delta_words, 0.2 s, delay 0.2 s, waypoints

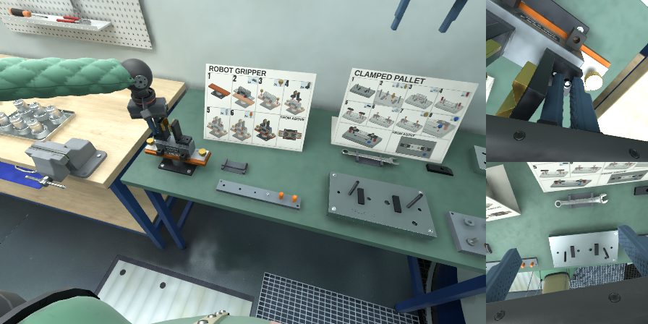R 463 226 658, 0 100 0, 99 0 -15, 110. L -302 541 601, 0 100 1, -100 0 -9, 9. Base. Head 8 49. Camera 1554, 0 76 64, 100 0 0

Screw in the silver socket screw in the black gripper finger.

R up 1 tipaway 0 L near 1 cw 13 close 9 B500500500 E500500
